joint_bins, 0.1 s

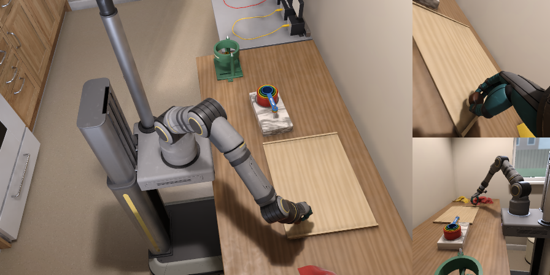R joints 51 40 -3 92 53 50 -109, 423 -311 60, 0 0 -100, 94 34 0, 21, tips 12 21 104, 19 55 106, 3 54 105. Torso joints 577. Base. Camera 187 -777 1131, -2 62 -78, 99 -10 -10

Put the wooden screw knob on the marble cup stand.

126 118 128 128 121 139 133 21 128 129 128 128 128 128 128 128 128 128 128 128 128
